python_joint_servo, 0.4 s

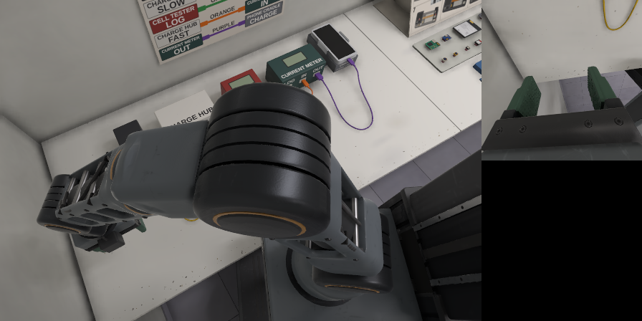R joints 12 22 113 0 46 54, 467 -84 182, 0 0 -100, -91 -42 0, 70. Torso joints 519. Base. Camera 230 64 793, -2 -43 -90, -100 7 -1
arm.servo_j([0.202, 0.383, 1.964, -0.005, 0.798, 0.937])
arm.gripper.move(0.070)
torso.move(0.519)
base.move(0.000, 0.000, 0.000)

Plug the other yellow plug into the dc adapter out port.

finish()
